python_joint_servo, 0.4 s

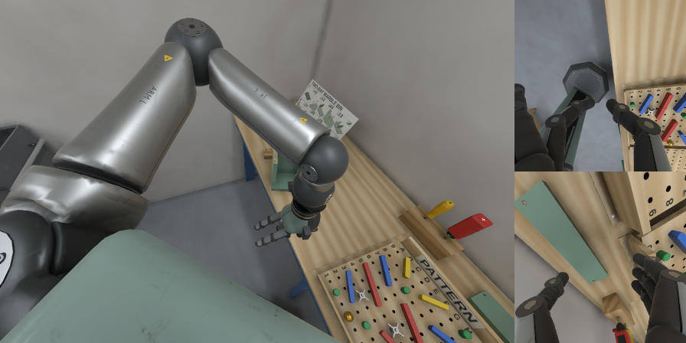R joints -3 90 -20 77 -60 14 -31, 392 -651 141, 15 14 -98, -35 93 8, 97, tips 0 -58 145, 23 56 147, 0 56 147, -23 56 147. L joints 106 14 -107 126 -71 5 -39, 354 26 249, 0 1 -100, 50 -86 -1, 16, tips 0 18 145, 23 -103 129, 0 -16 147, -23 -102 129. Torso joints 853. Base. Camera 124 30 775, 57 28 -77, 43 -90 0
right.servo_j([-0.053, 1.563, -0.348, 1.351, -1.047, 0.246, -0.533])
right.gripper.move(0.097)
right.move_thumb(0.000, -0.058, 0.145)
right.move_index(0.023, 0.056, 0.147)
right.move_middle(0.000, 0.056, 0.147)
right.move_ring(-0.023, 0.056, 0.147)
left.servo_j([1.842, 0.238, -1.869, 2.206, -1.235, 0.081, -0.673])
left.gripper.move(0.016)
left.move_thumb(0.000, 0.018, 0.145)
left.move_index(0.023, -0.103, 0.129)
left.move_middle(0.000, -0.016, 0.147)
left.move_ring(-0.023, -0.102, 0.129)
torso.move(0.853)
base.move(0.000, 0.000, 0.000)

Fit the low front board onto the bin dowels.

right.servo_j([0.512, 1.278, -0.559, 0.828, -1.372, -0.111, -1.280])
right.move_middle(0.000, 0.057, 0.147)
right.move_ring(-0.023, 0.057, 0.147)
left.servo_j([1.841, 0.240, -1.870, 2.205, -1.234, 0.080, -0.675])
left.move_index(0.023, -0.102, 0.130)
left.move_middle(0.000, -0.015, 0.147)
left.move_ring(-0.023, -0.102, 0.130)
base.move(0.000, 0.000, -0.001)
